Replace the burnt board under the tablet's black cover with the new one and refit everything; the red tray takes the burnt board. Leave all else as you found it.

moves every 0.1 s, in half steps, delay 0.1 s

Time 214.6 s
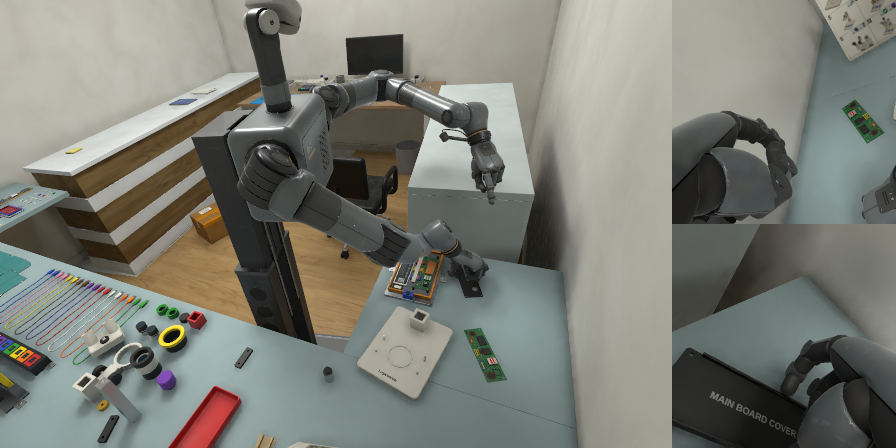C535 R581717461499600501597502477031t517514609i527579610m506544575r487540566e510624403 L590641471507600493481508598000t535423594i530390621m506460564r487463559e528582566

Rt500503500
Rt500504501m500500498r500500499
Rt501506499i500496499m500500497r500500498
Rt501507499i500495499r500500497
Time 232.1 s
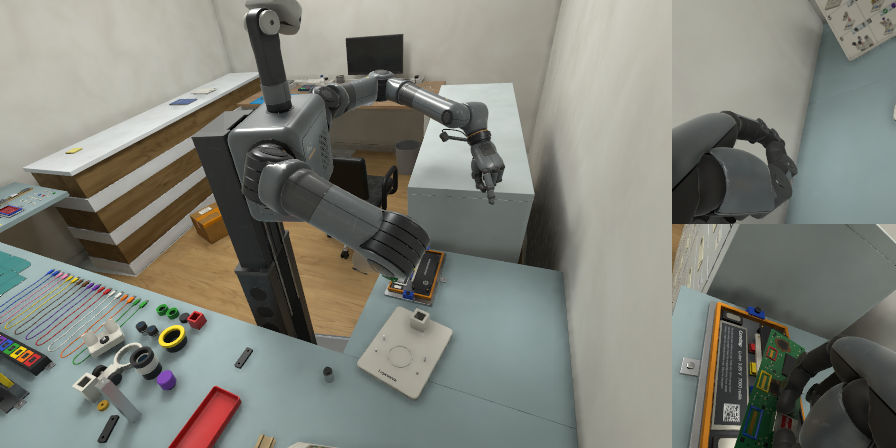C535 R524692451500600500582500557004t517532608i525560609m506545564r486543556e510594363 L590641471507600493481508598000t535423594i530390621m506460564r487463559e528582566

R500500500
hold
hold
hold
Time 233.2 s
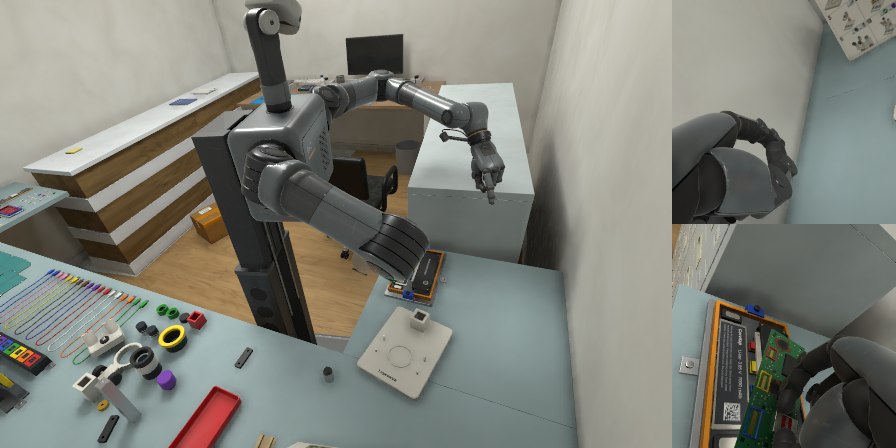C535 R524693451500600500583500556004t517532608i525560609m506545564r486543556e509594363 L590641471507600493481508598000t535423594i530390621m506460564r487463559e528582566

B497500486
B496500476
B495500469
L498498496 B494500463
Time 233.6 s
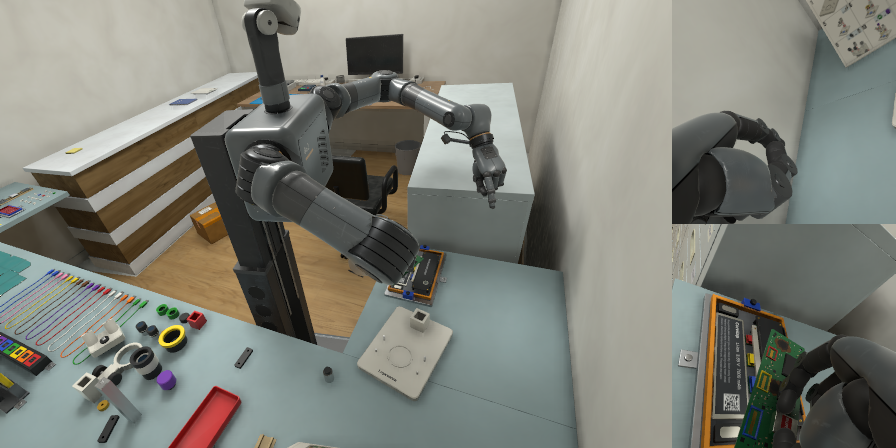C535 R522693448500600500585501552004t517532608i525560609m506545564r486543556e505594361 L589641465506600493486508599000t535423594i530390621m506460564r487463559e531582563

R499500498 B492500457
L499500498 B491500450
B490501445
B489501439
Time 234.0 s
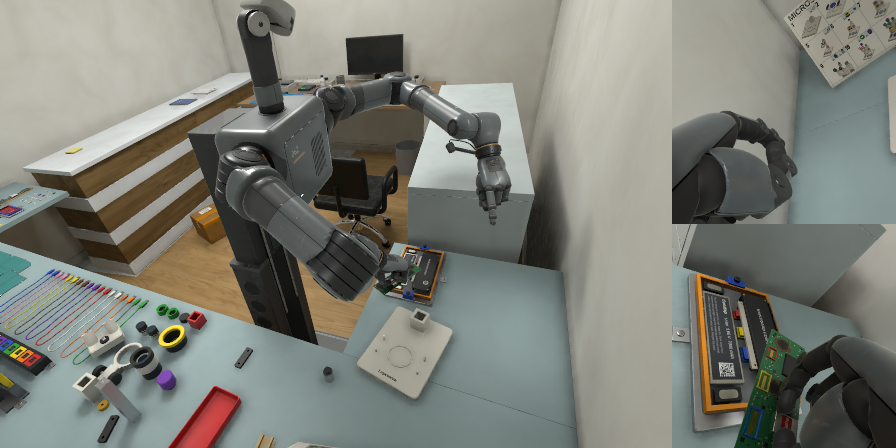C535 R516693438500600500592500540004t517532608i525560609m506545564r486543556e488594355 L584641445505600492500508600000t535423594i530390621m506460564r487463559e539582552

B488501435
B487501431
L499500498 B487501427
B486501423
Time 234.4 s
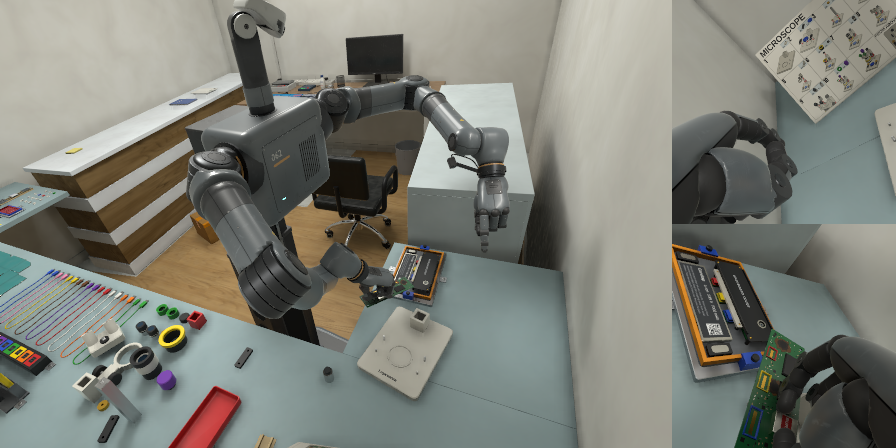C535 R504693426500600500598500521004t517532608i525560609m506545564r486543556e460594350 L572641419504600491520508598000t535423594i530390621m506460564r487463559e550582533

B486501420
R497500499 B486501418
L498498501 B485501416
B485501416
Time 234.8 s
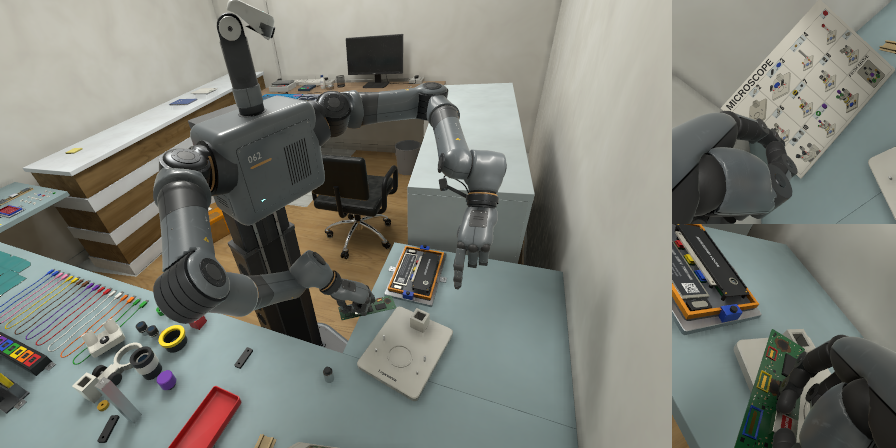C535 R486693414500600500600500496004t517532608i525560609m506545564r486543556e427594351 L551641391501600491543508590000t535423594i530390621m506460564r487463559e557582507

L498498501 B485501417
B485501418
B485501419
B486501420
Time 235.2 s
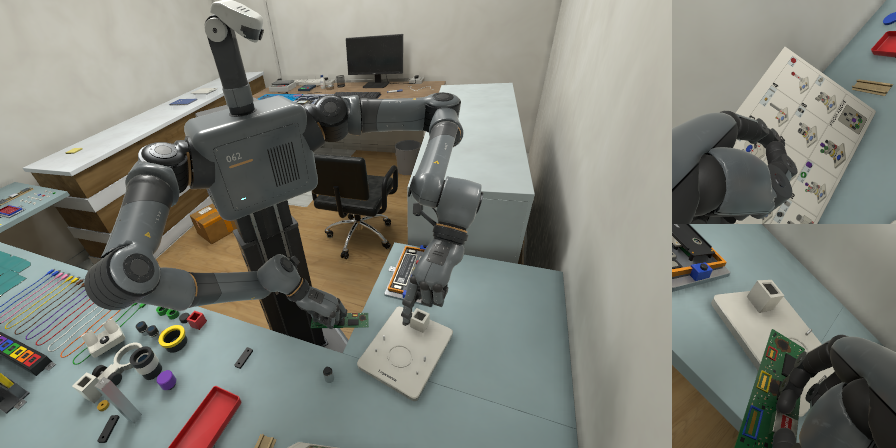C535 R466693408500600500596500471004t517532608i525560609m506545564r486543556e392594361 L523641369499600491564508576000t535423594i530390621m506460564r487463559e558582480

B486501423
B487501427
L501500502 B488501431
B489501436
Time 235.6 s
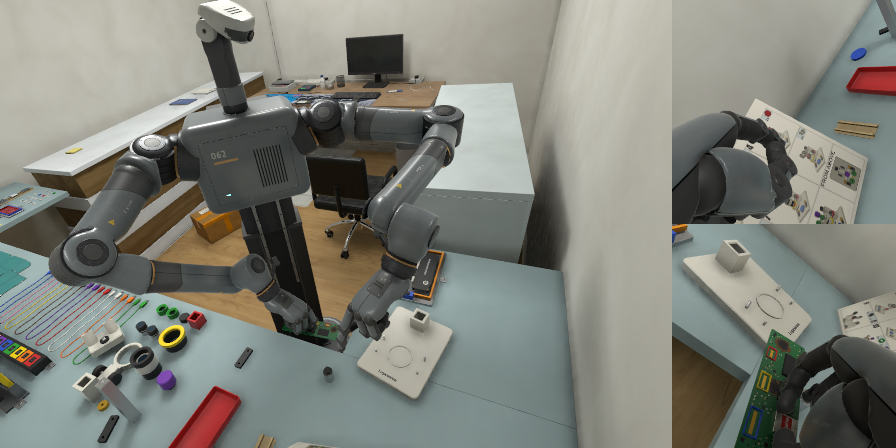C535 R447693406500600500587500450004t517532608i525560609m506545564r486543556e364594378 L493641355497600491580508560000t535423594i530390621m506460564r487463559e552582455

B489501442
R503498501 B490501448
B491501453
L503500501 B493501459
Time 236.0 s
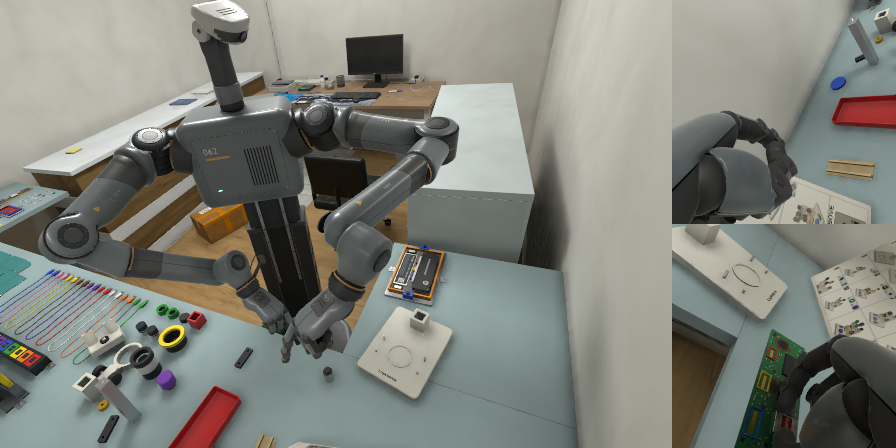C535 R432693408500600500577500436004t517532608i525560609m506545564r486543556e345594396 L469641350496600492589508545000t535423594i530390621m506460564r487463559e544582437

L503500501 B494501466
B495501474
B496501481
L503500501 B498501488
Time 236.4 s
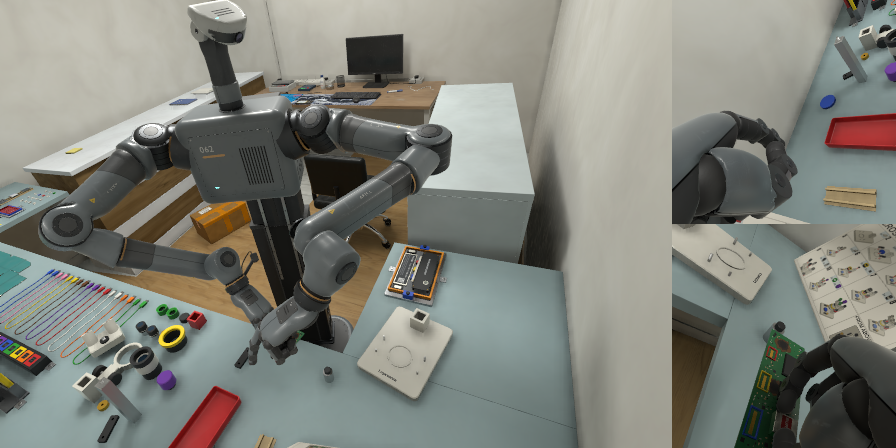C535 R424693410500600500570500429004t517532608i525560609m506545564r486543556e335594408 L455641348495600492593508536000t535423594i530390621m506460564r487463559e538582427

R503500501 B499501494
hold
L502500499
hold
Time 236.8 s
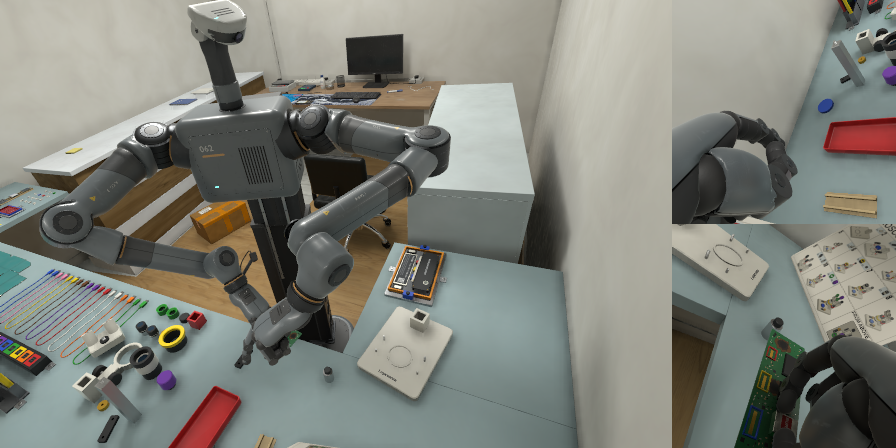C535 R423693411500600500569500427004t517532608i525560609m506545564r486543556e334594411 L454641348495600492594508534000t535423594i530390621m506460564r487463559e537582425

hold
hold
R500494500500502500500 B500500500
R498488496500506500500
R491482489500514500500
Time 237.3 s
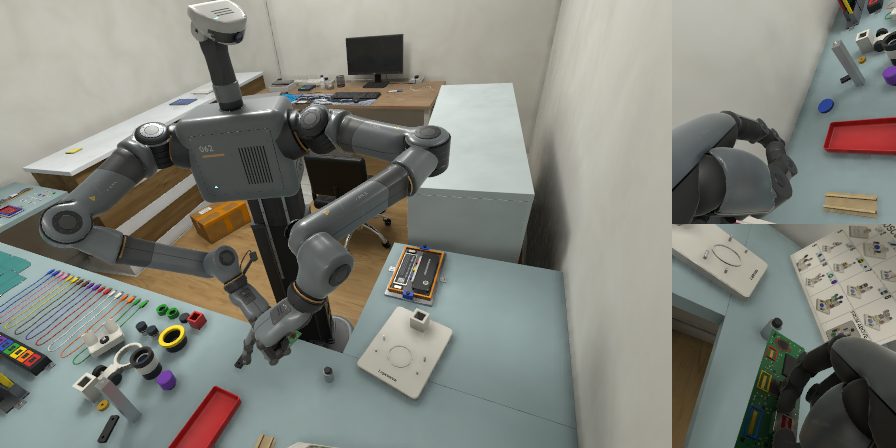C535 R423692411500600500568500427004t517532608i525560609m506545564r486543556e334594410 L454641348495600492594508534000t535423594i530390621m506460564r487463559e537582425

R486478478500520500500
R476480465500526500500
R470486455499530498500t503512494i499488493m500500499e485486506
R466492446497534499500
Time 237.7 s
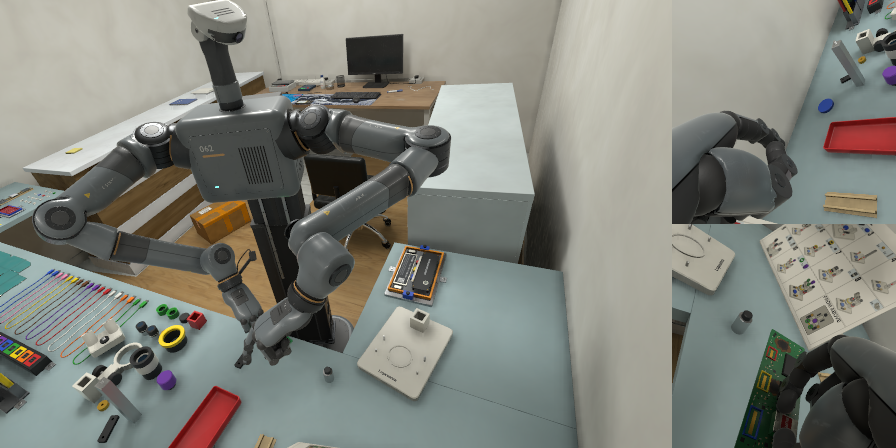C535 R420688405500600501555501416004t517532608i525560609m506545564r486543556e331592412 L454641348495600492594508534000t535423594i530390621m506460564r487463559e537582425

R465496444498536501500
R462500443500536500500
R463500445500536500500
R465500444498536501500e493500504
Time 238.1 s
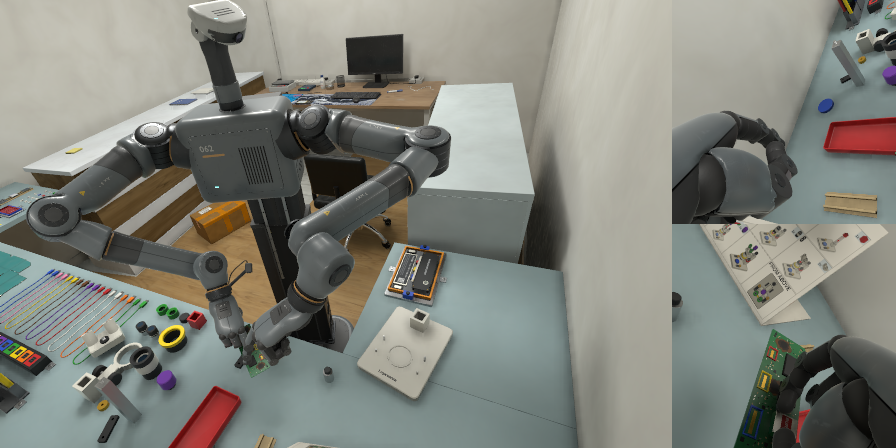C535 R412687392500600500531500405004t517532608i525560609m506545563r486543556e327591414 L454641348495600492594508534000t535423594i530390621m506460564r487463559e537582425

R465500444498534501500e500498500
R465498444497534499500e498498501
R465500444497536499500
R465502444500536500500
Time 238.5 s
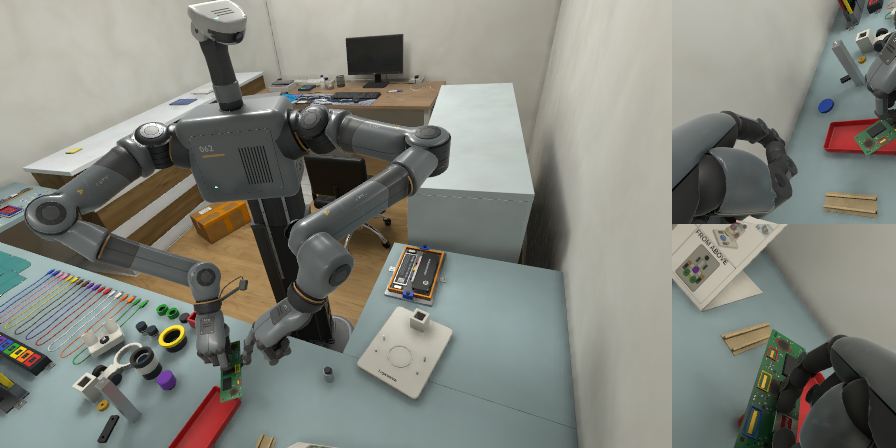C535 R404687380501600499504499400004t517532608i525560609m506545563r486543556e326591414 L454641348495600492594508534000t535423594i530390621m506460564r487463559e537582425

R466506446500536500500e507504496
R464510447498536501500e511506494
R466516446498534501500e513514495
R468526451500534500500e518522495
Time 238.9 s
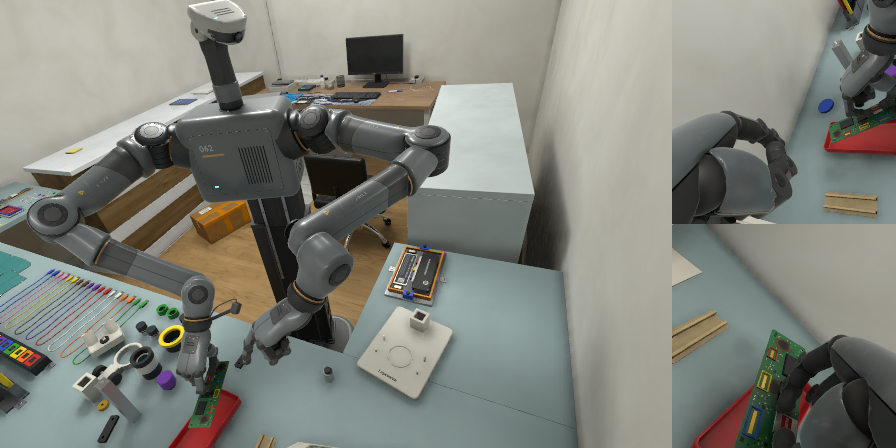C535 R396689368500600499477499403004t517532608i525560609m506545563r486543556e327592414 L454641348495600492594508534000t535423594i530390621m506460564r487463559e537582425

R471534456497536499500e520530496
R477544467497534499500e528538493
R485550476498532501500e532540496
R492548486498526501500e531538499
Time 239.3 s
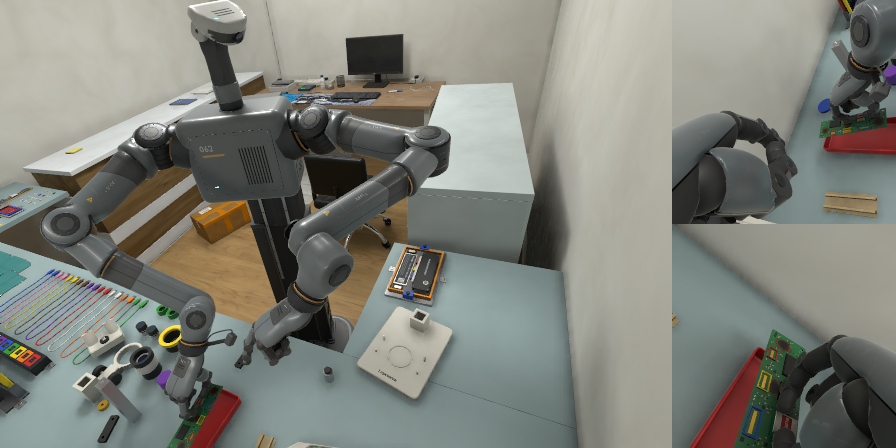C535 R390698359501600499452499412004t517532608i525560609m506545563r486543556e332598413 L454641348495600492594508534000t535423594i530390621m506460564r487463559e537582425

R497540495498518501500
R500526500
R501514502
R498506501
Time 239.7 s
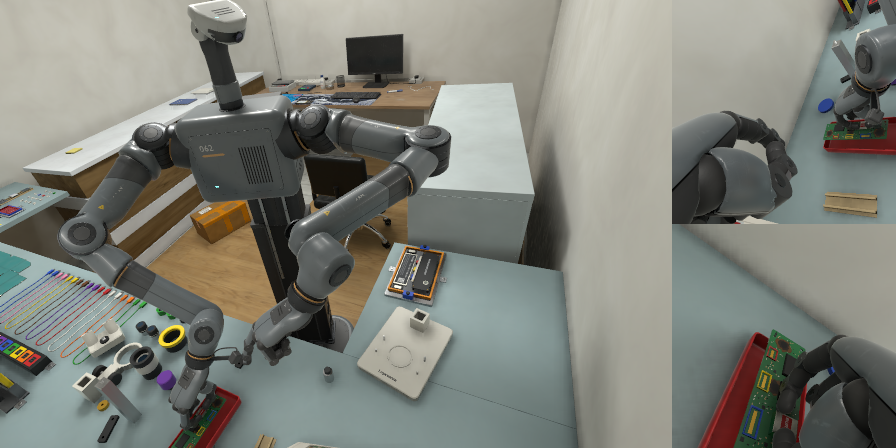C535 R390705358500600498443499418004t517532608i525560609m506545563r486543556e338605412 L454641348495600492594508535000t535423594i530390621m506460564r487463559e537582425

R500502500
hold
hold
R500504504499502498500
R499510510
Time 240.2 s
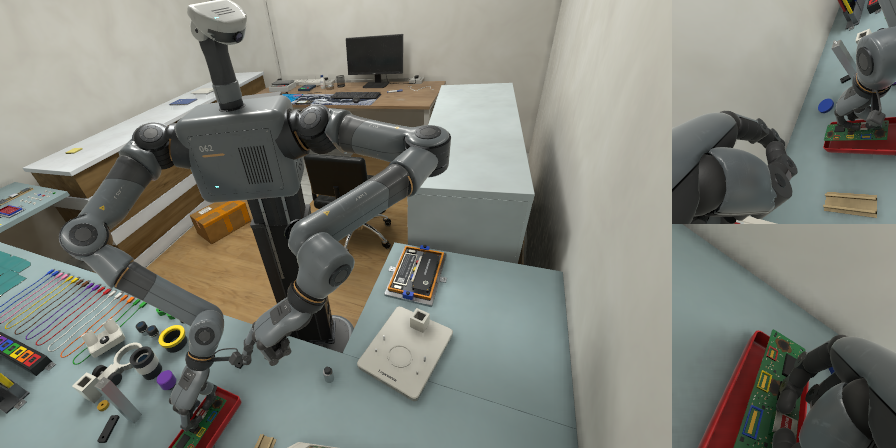C535 R389706358500600498443498418004t517532608i525560609m506545563r486543556e338606413 L454641348495600492594508534000t535423594i530390621m506460564r487463559e537582425

R499518514
R499522514502502499500
R499524510
R500522504
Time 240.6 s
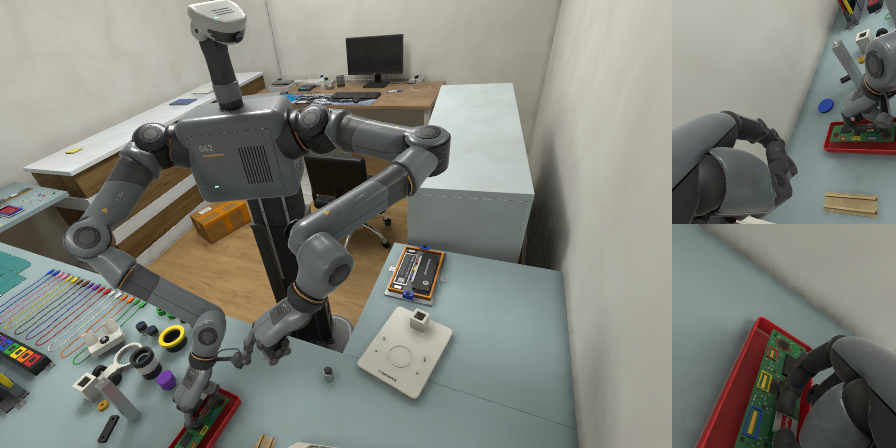C535 R389710360501600499441499419004t517532608i525560609m506545563r486543556e338608414 L454641348495600492594508534000t535423594i530390621m506460564r487463559e537582425

R499520503
R498516501
R500508500
hold
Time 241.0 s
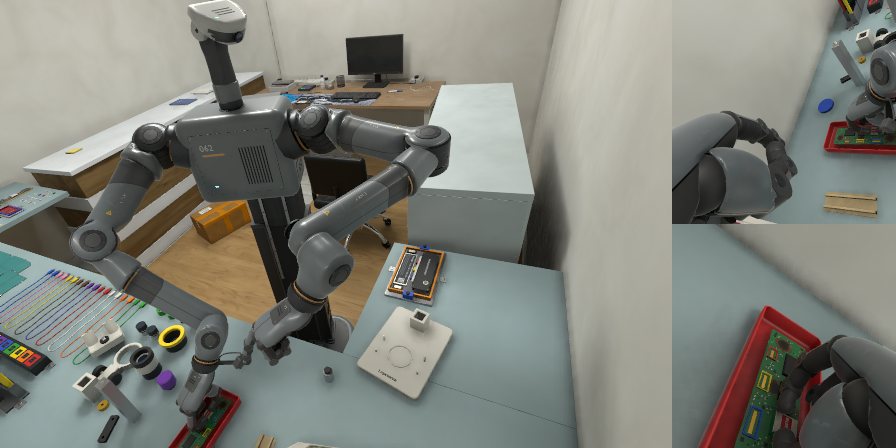C535 R389714361501600499441500419004t517532608i525560609m506545563r486543556e339611415 L454641348495600492594508534000t535423594i530390621m506460564r487463559e537582425

hold
R500500500e503498496
R500504500e504496495
R500506500
R500506500
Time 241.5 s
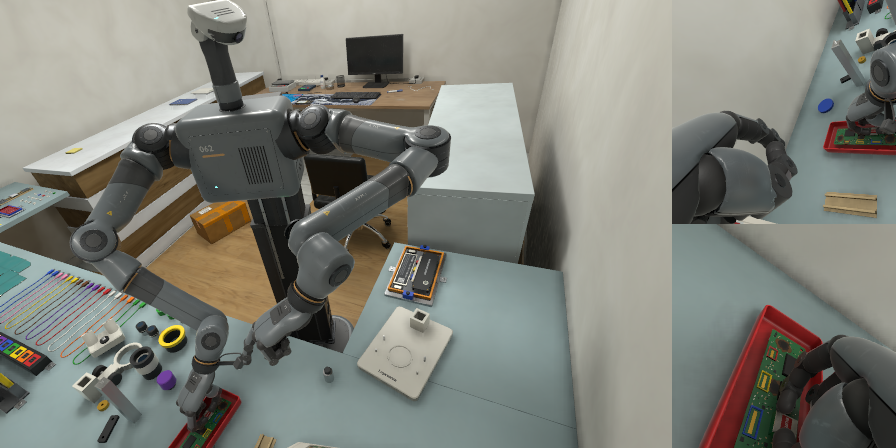C535 R389715361501600499441499419004t517532608i525560609m506545563r486543556e340611414 L454641348495600492594508534000t535423594i530390621m506460564r487463559e537582425

R501506502
R500504500
R500504500
R500504500
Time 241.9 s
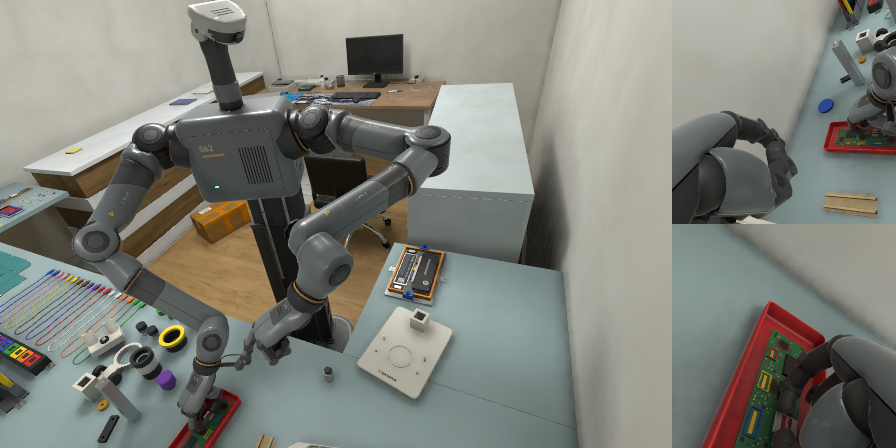C535 R389716361501600499441500419004t517532608i525560609m506545563r486543556e341612414 L454641348495600492594508534000t535423594i530390621m506460564r487463559e537582425

R500500500
hold
hold
hold
hold
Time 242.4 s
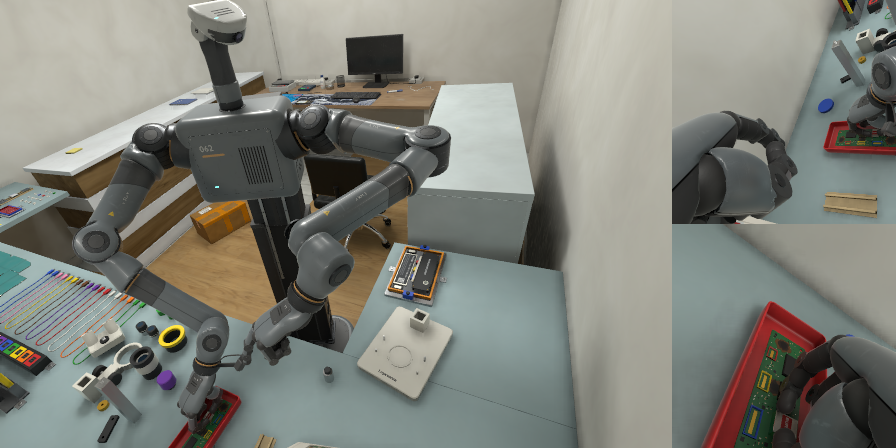C535 R389716361501600499441499419004t517532608i525560609m506545563r486543556e341612414 L454641348495600492594508534000t535423594i530390621m506460564r487463559e537582425

hold
Rt503511495i499490494
Rt501504499i499495498
Rt500499500i500501500
hold
Rt500498500i500502500
Rt500498500i500503500m500500501r500500501
Rm500499505r500499505
Rm500498507r500497506
Rm500498507r500498507
R501492502m500500506r500499505
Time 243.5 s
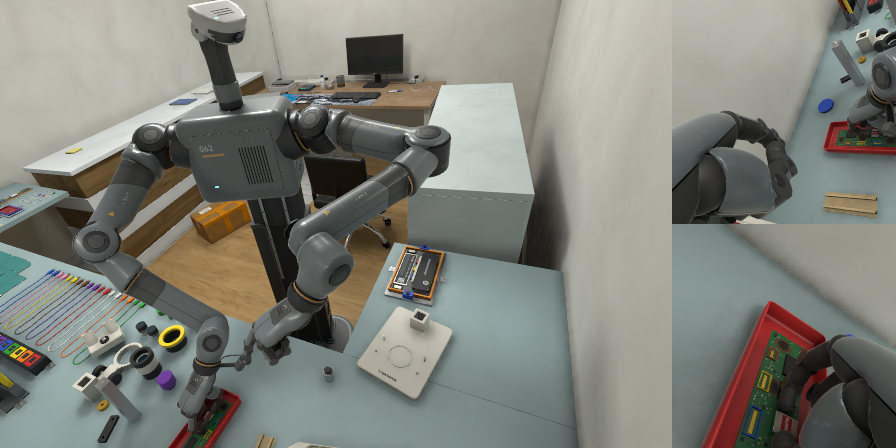C535 R389716361501600499441499419007t517530608i525563609m506544568r487542560e341612414 L454641348495600492594508534000t535423594i530390621m506460564r487463559e537582425

R501482502m500501505r500500504
R500466500m500501503
R498452501
R498444501
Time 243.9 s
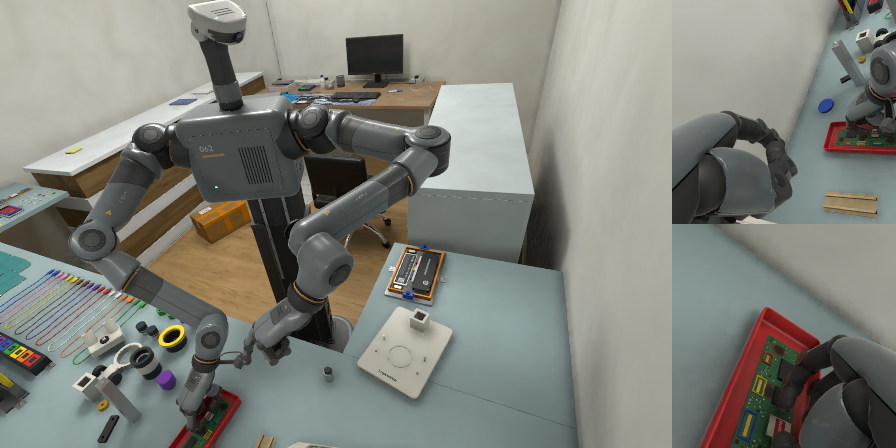C535 R389712361501600499441499419008t517530608i525563609m506544574r487541566e339610414 L454641348495600492594508534000t535423594i530390621m506460564r487463559e537582425

R499442498e480462493
R500454500e485470494
R500470500e491480496
R500486500
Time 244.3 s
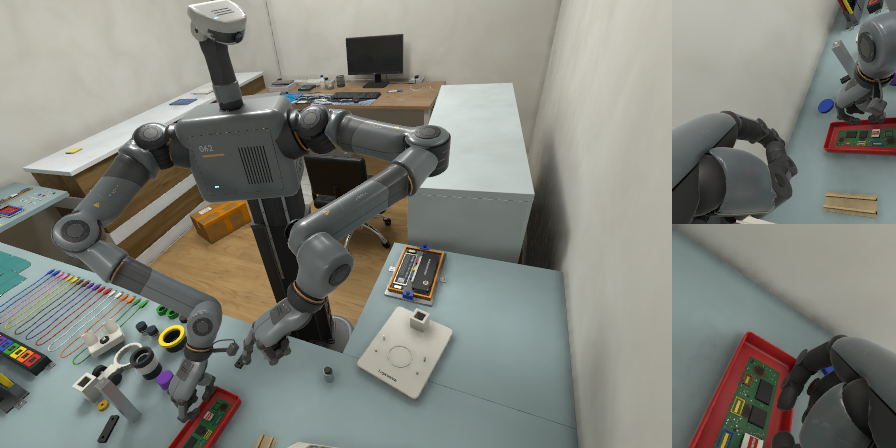C535 R389701361501600498441499419008t517530608i525563609m506544574r487541566e334603413 L454641348495600492594508534000t535423594i530390621m506460564r487463559e537582425

hold
R500500500
hold
hold
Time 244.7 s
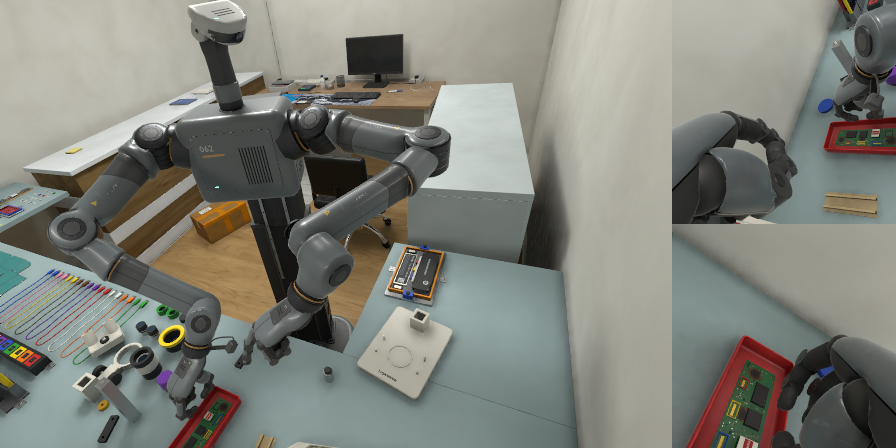C535 R389699361501600499441499419008t517530608i525563609m506544574r487541566e334602413 L454641348495600492594508534000t535423594i530390621m506460564r487463559e537582425

hold
hold
hold
hold
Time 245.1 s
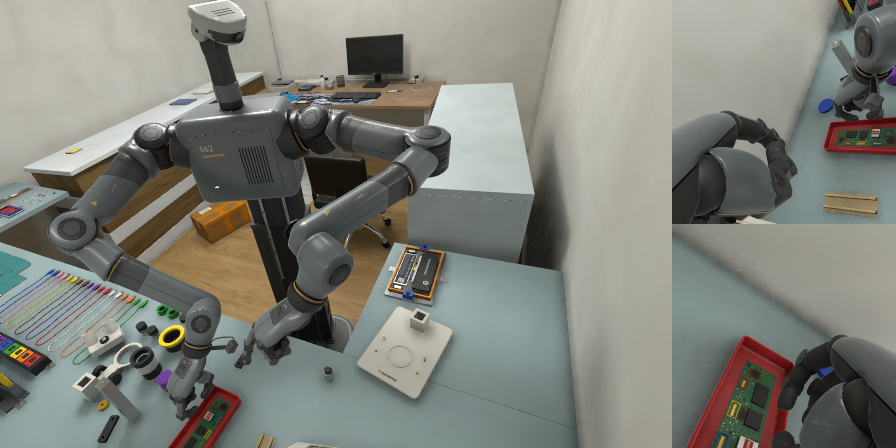C535 R389699361501600499441499419008t517530608i525563609m506544574r487541566e334602413 L454641348495600492594508534000t535423594i530390621m506460564r487463559e537582425

hold
hold
hold
hold
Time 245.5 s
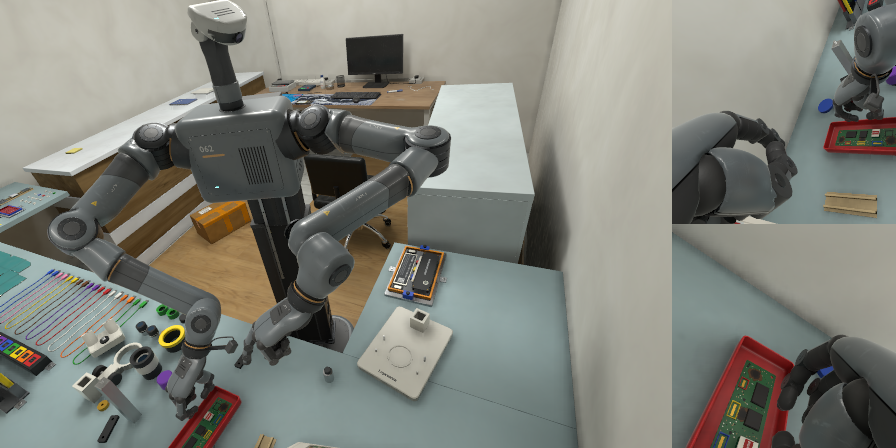C535 R389699361501600499441499419008t517530608i525563609m506544574r487541566e334602413 L454641348495600492594508534000t535423594i530390621m506460564r487463559e537582425

done
